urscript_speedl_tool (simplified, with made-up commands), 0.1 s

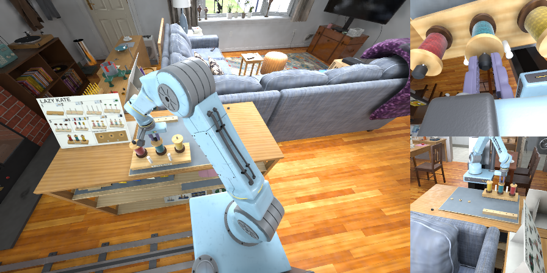R -256 541 413, 0 100 -1, 99 0 15, 17. Base. Head -10 52. Camera 716, 0 79 62, 100 0 0

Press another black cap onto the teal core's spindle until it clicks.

speedl(in_tool([0.001, 0.000, 0.013, 0.00, 0.00, 0.00]), a=5)
rq_move(223)
set_base([0.000, 0.000, 0.00])
set_head([0.00, 0.00])
